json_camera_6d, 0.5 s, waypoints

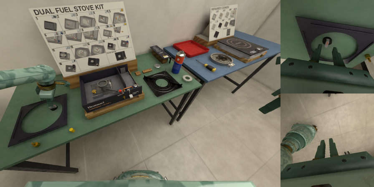R 429 51 334, 1 64 77, 94 -27 21, 14. L -530 50 591, -38 70 60, 35 71 -61, 34. Base. Head 0 50. Camera 545, 0 -64 -76
{"right": {"position": [0.429, 0.051, 0.334], "rotation": [-0.341, -0.718, 0.607, 0.940, -0.267, 0.211], "gripper": 0.014}, "left": {"position": [-0.530, 0.050, 0.591], "rotation": [0.856, 0.017, 0.516, 0.352, 0.712, -0.608], "gripper": 0.034}, "base": [0.000, 0.000, 0.000], "head": [0.000, 0.870]}

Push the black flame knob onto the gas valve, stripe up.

{"right": {"position": [0.429, 0.051, 0.334], "rotation": [-0.341, -0.718, 0.607, 0.940, -0.267, 0.211], "gripper": 0.014}, "left": {"position": [-0.540, 0.065, 0.606], "rotation": [0.856, 0.014, 0.517, 0.355, 0.712, -0.606], "gripper": 0.034}, "base": [0.000, 0.000, 0.000], "head": [0.000, 0.870]}
